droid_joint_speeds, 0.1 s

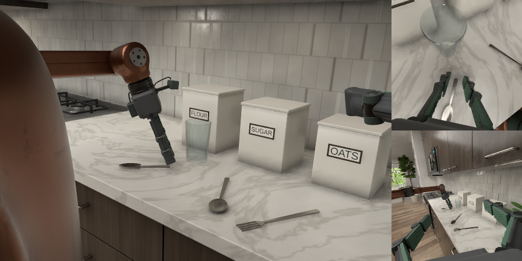R joints 27 31 31 142 92 -80 164, 504 -205 312, 52 85 -7, 84 -50 21, 138. L joints 71 63 -60 57 -80 72 -38, 748 361 39, 27 -25 -93, -69 -73 0, 36. Torso joints 367. Camera 91 -266 352, 75 61 -26, 64 -77 4

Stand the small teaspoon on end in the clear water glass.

[0.00, 0.00, 0.00, 0.00, 0.00, 0.00, 0.00, 0.00, -0.07, -0.02, -0.01, 0.00, -0.01, -0.07, -0.02, 0.85, 0.000]
